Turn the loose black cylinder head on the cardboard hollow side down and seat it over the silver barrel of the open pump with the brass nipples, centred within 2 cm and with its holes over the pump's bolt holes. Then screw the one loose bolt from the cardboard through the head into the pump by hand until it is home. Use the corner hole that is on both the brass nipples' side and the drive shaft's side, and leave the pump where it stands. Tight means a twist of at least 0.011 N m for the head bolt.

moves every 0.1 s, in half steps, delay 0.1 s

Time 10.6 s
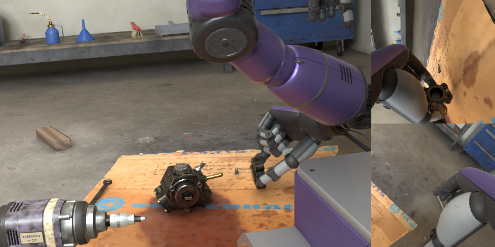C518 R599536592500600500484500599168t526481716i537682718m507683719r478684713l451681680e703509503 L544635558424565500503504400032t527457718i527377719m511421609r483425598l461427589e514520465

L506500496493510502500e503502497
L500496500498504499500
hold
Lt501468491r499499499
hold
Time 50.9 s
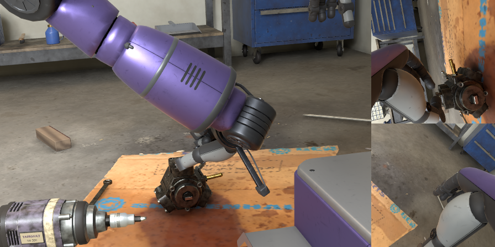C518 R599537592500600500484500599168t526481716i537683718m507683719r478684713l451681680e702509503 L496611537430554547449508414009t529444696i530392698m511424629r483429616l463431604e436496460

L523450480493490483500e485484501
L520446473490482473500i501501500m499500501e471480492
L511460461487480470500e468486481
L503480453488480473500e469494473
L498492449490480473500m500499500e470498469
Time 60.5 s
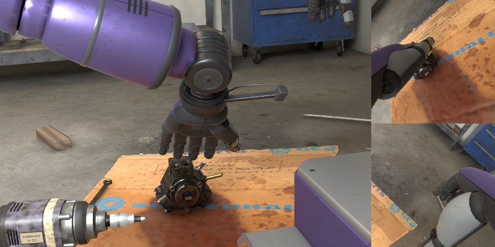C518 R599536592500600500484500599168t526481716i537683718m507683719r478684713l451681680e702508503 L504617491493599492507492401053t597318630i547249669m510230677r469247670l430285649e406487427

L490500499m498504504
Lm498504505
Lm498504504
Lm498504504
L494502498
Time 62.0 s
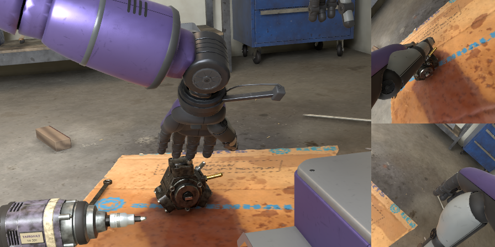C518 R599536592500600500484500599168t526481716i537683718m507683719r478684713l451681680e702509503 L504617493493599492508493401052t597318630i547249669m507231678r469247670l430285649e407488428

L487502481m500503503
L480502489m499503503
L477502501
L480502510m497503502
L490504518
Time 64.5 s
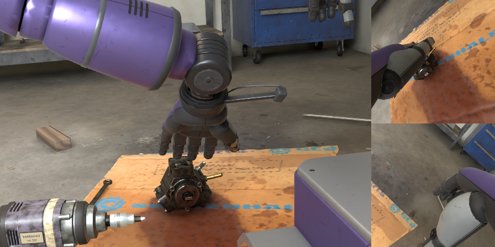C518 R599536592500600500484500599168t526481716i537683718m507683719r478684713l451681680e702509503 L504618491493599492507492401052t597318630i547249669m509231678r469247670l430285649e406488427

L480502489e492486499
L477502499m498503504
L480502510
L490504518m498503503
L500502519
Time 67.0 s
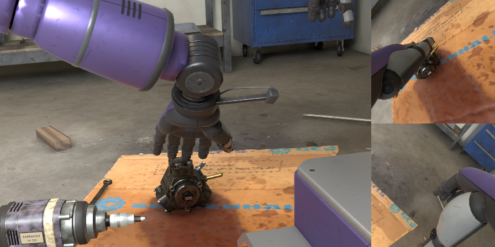C518 R599536592500600500484500599168t526481716i537683718m507683719r478684713l451681680e702509503 L502618494493599492508493401052t597318630i547249669m505233679r469247670l430285649e406487427

L515502486e510506516
L509502478m503503504e505502510
L499502478
L487502481m500504504
L480502489
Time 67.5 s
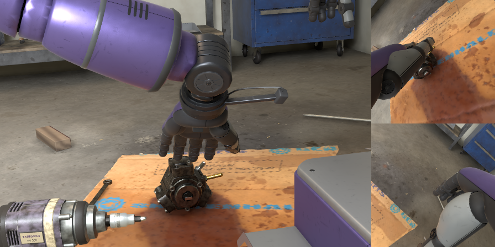C518 R599536592500600500484500599168t526481716i537683718m507683719r478684713l451681680e702509503 L504618490493599492507493400052t597318630i547249669m510232679r469247670l430285649e406488427

L477502499
L480504508m497502503
L490504518
L498502518
L508502515
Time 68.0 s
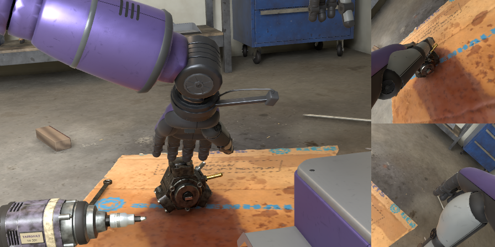C518 R599536592500600500484500599168t526481716i537683718m507683719r478684713l451681680e702509503 L501618493493600493507493400052t597318630i547249669m507231678r469247670l430285649e405486426

L516502508
L520500496m501503503e515506524
L515500486m502503503
L509502480
L499504477
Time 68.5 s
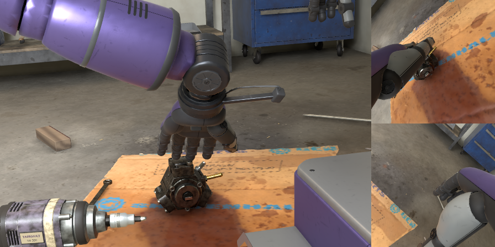C518 R599536592500600500484500599168t526481716i537683718m507683719r478684713l451681680e702508503 L504618493493599492508492401052t597318630i547249669m507231678r469247670l430285649e407488428

L488502479
L480502489
L477502501
L480502510m498503503
L488502517
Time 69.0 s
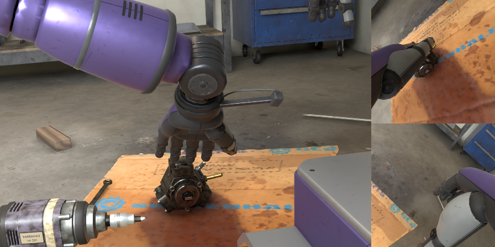C518 R599536592500600500484500599168t526481716i537683718m507683719r478684713l451681680e702508503 L501618491493599493507493400052t597318630i547249669m508232679r469247670l430285649e405486425

L498502518
L510502516e513502532
L516502508
L518502496m501502503
L515502486
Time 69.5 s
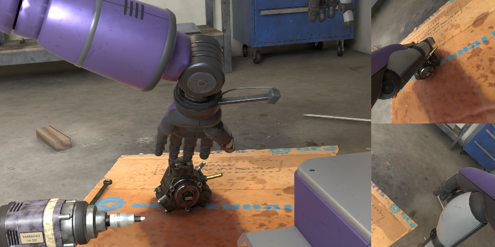C518 R599536592500600500484500599168t526481716i537683718m507683719r478684713l451681680e702509503 L503618494493599492508492401052t597318630i547249669m506231677r469247670l430285649e407488428

L509502480
L498502480m501504505
L487502489
L484502497
L488502498
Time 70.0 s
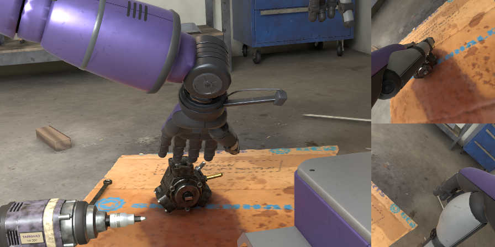C518 R599536592500600500484500599168t526481716i537683718m507683719r478684713l451681680e702509503 L503618491493599493507493400052t597318630i547249669m509231678r469247670l430285649e406488426

Lm498503503
Lm498503503
Lm498504503
L492502497m498504504
L486502497
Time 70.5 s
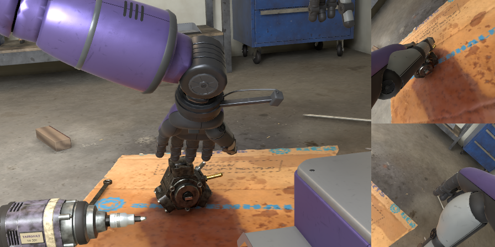C518 R599536592500600500484500599168t526481716i537683718m507683719r478684713l451681680e702509503 L502618491493599492507493400052t597318630i547249669m507232678r469247670l430285649e405487426

L485502501m499504505
L490502511m499503504
L498502518
L508502515e513500530
L516502508m501503503
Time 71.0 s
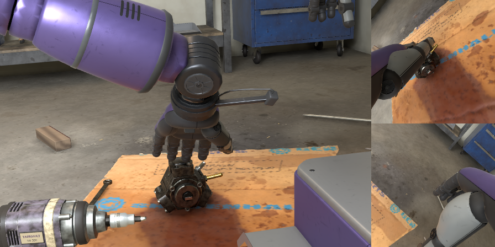C518 R599536592500600500484500599168t526481716i537683718m507683719r478684713l451681680e702509503 L501619494493599492507493401052t597318630i547249669m505232679r469247670l430285649e406487427

L520500498
L515502486m503503503
L509502478m503503504
L499502478m503504505
L487502489
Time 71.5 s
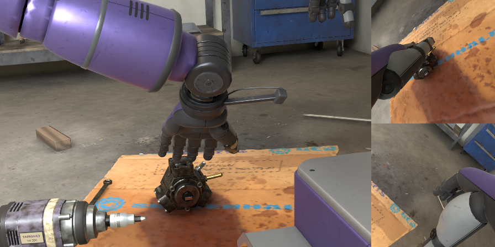C518 R599536592500600500484500599168t526481716i537683718m507683719r478684713l451681680e702508503 L504618491493599492508493401052t597318630i547249669m509231678r469247670l430285649e407488427

L484502497
hold
Lm498503504
Lm498503504
Lm497503504
L492502497m498503503
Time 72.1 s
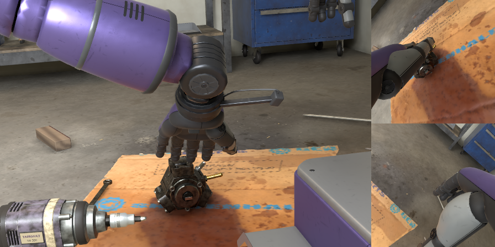C518 R599536592500600500484500599168t526481716i537683718m507683719r478684713l451681680e702508503 L503618491493599493507493400052t597318630i547249669m509231679r469247670l430285649e406488426

L484502497m498502502
L485502501
L490502511m499503503e500492519
L498502518
L507502517
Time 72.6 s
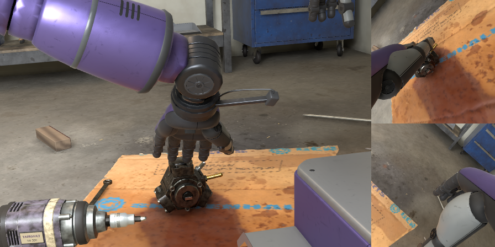C518 R599536592500600500484500599168t526481716i537683718m507683719r478684713l451681680e702509503 L500618492493599493507493400052t597318630i547249669m506232679r469247670l430285649e405486426

L516500508
L520500496
L516502489m502502503
L509502478m503503503
L499500478
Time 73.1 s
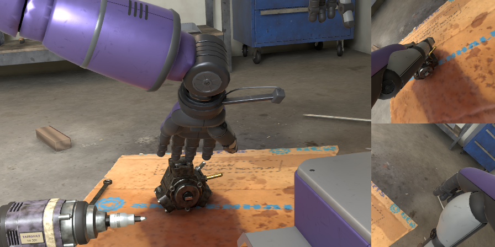C518 R599537592500600500484500599168t526481716i537683718m507683719r478684713l451681680e702509503 L504618493493599492508492401053t597318630i547249669m506230677r469247670l430285649e407489428

L487502489m502504504
L484504497
hold
Lm498503504
Lm497503504
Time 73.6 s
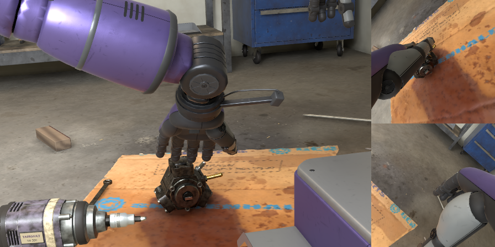C518 R599536592500600500484500599168t526481716i537683718m507683719r478684713l451681680e702509503 L503618491493599493507493400052t597318630i547249669m510232678r469247670l430285649e406488426

L496502499m497503504
L492502497
L486502497
L484502503e498488512
L489502513m498504504
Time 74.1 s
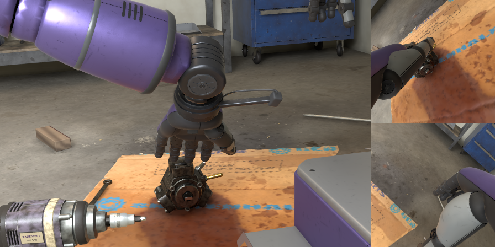C518 R599536592500600500484500599168t526481716i537683718m507683719r478684713l451681680e702509503 L501618491493599493507493400052t597318630i547249669m508231678r469247670l430285649e405486425

L499502516
L508502513
L516502508
L520502498m503502502
L515504486m504502502
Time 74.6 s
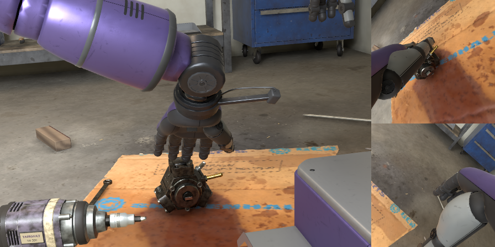C518 R599536592500600500484500599168t526481716i537683718m507683719r478684713l451681680e702509503 L503618494493599492508492401052t597318630i547249669m504232679r469247670l430285649e407488428

L509502478m504502503
L499502477
L488500479m502504505
L480502489e491484501
L478502501m499503504
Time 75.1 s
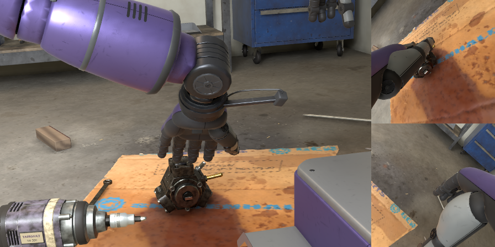C518 R598536592500600500484500599168t526481716i537683718m507683719r478684713l451681680e702509503 L503618490493599492507493401052t597318630i547249669m510231678r469247670l430285649e406488426

L480502510
L489502515m497503503
L498502518m498502502
L508502515m498503502
L515502507
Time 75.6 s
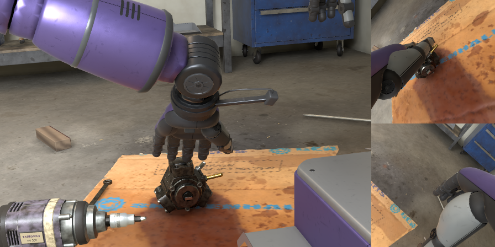C518 R599536592500600500484500599168t526481716i537683718m507683719r478684713l451681680e702509503 L501619494493599492507493401052t597318630i547249669m507231678r469247670l430285649e406487427

L518502496
L515502488m501504504
L509502480m502504505
L502500475
L490502480m502505507e494490500
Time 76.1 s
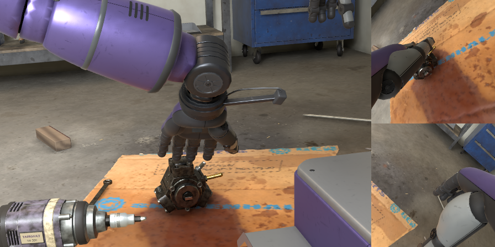C518 R598536592500600500484500599168t526481716i537683718m507683719r478684713l451681680e702509503 L504618491493599492508493401052t597318630i547249669m508232679r469247670l430285649e407489427

L480504489m501503504
L477502501
L480502508m498503503
L488504517m498503503
L498504518m498502503
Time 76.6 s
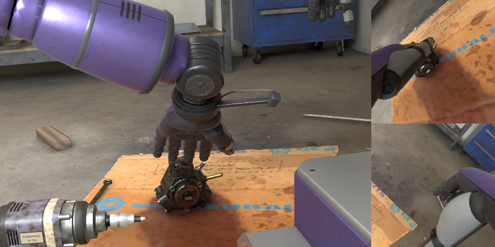C518 R599536592500600500484500599168t526481716i537683718m507683719r478684713l451681680e702509503 L501618491493600493507493400052t597318630i547249669m509232679r469247670l430285649e405486425

L508502515
L515502507m500503503
L518500497m501502501
L515502486m501502502
L509504480m501503503e504502508
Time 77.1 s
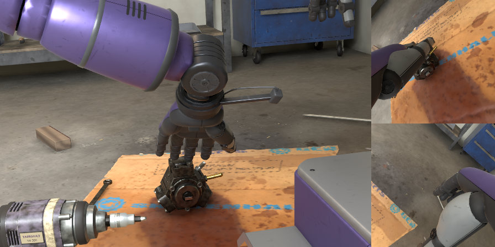C518 R599536592500600500484500599168t526481716i537683718m507683719r478684713l451681680e702508503 L504618494493599492508492401052t597318630i547249669m506231677r469247670l430285649e407488428

L497500478m502504505
L477498486m501505506
L473502491
L483506494
L496510499
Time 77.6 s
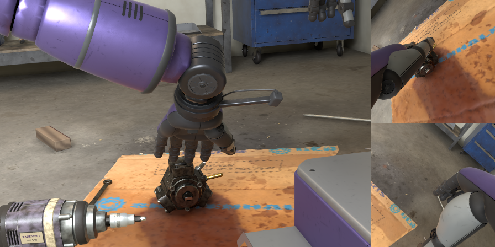C518 R599536592500600500484500599168t526481716i537683718m507683719r478684713l451681680e702509503 L501618490493599493507493400052t597318630i547249669m509231678r469247670l430285649e405486425

L499516502m499504504
L498516506
L497512508m499505506
L497510508
L497508508
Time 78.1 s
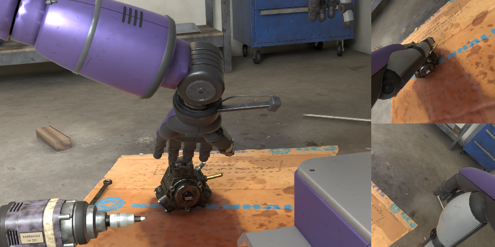C518 R599536592500600500484500599168t526481716i537683718m507683719r478684713l451681680e702509503 L501620493493600495507495400053t597318630i547249669m507230676r469247670l430285649e406488425

L497502508m501506507
L499496508m501507508e504488527
L499490508m501507508e502486526
L499482508
L499484504
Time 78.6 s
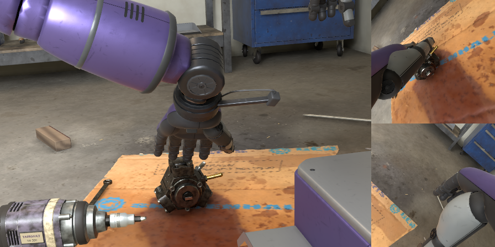C518 R599536592500600500484500599168t526481716i537683718m507683719r478684713l451681680e702509503 L501618495493599492508493401051t597318630i547249669m507234681r469247670l430285649e406486428

L499490504m501502502
Lm501500500
L500496500m501500499
Lm500497497
L501490498m500496496
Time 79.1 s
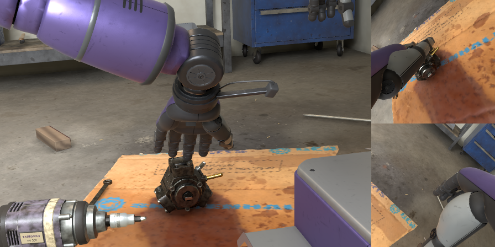C518 R598537593500600500485500599168t526481716i537683718m507683719r478684713l451681680e702509503 L501617495493599490507491401050t597318630i547249669m508235682r469247670l430285649e405485429

L499476496m500497497
L500466487
L502452475e488482498
L505444460e485478493
L504442442e483480482
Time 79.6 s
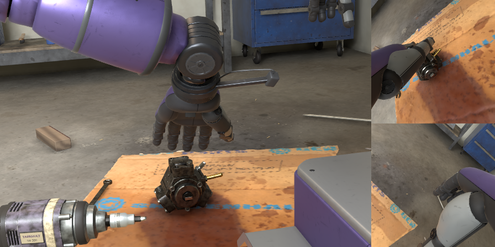C518 R599536592500600500484500599168t526481716i537683718m507683719r478684713l451681680e702509503 L502606490494599491508492401052t597318630i547249669m508231678r469247670l430285649e402481425

L506444432e484484478
L506448430e484486480
L505456441e488488485
L504468455e494492494
L502482473e499494504
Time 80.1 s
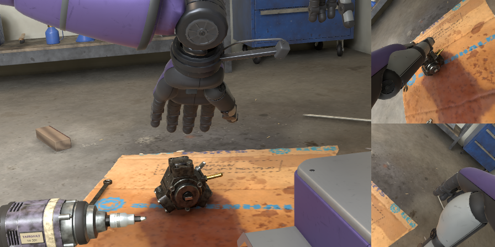C518 R599536592500600500484500599168t526481716i537683718m507683719r478684713l451681680e702508503 L503592475494600493508493401052t597318630i547249669m508231678r469247670l430285649e397477417

L500496487
hold
hold
hold
hold
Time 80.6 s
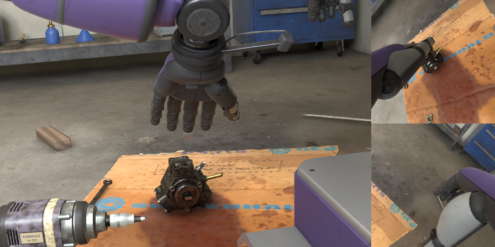C518 R599536592500600500484500599168t526481716i537683718m507683719r478684713l451681680e702509503 L503592473493599491507491401052t597318630i547249669m508231678r469247670l430285649e397477418

hold
hold
hold
hold
hold
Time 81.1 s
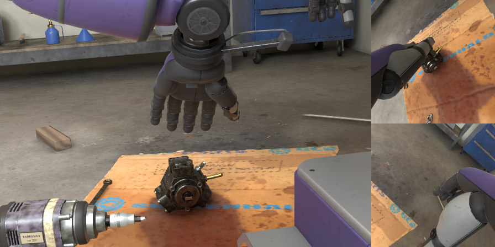C518 R599536592500600500484500599168t526481716i537683718m507683719r478684713l451681680e702509503 L503591473493599490507491401052t597318630i547249669m508231678r469247670l430285649e397477418

hold
hold
hold
hold
hold
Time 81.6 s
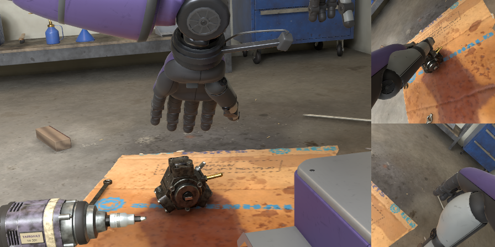C518 R599536592500600500484500599168t526481716i537683718m507683719r478684713l451681680e702509503 L503592473493599490507491401052t597318630i547249669m508231678r469247670l430285649e397477418

done
